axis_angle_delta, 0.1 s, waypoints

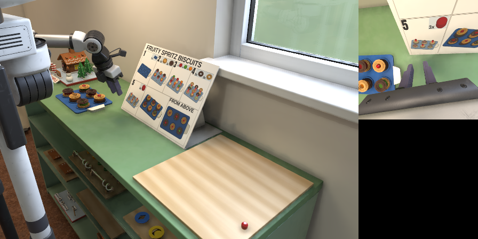R 619 113 108, 34 1 -94, 0 -100 -1, 26. Camera -80 -787 560, 69 56 -46, 64 -77 0

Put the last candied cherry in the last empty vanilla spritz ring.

position: -0.9 -5.3 0.0; rotation: -0.25 0.73 -0.64 0.8
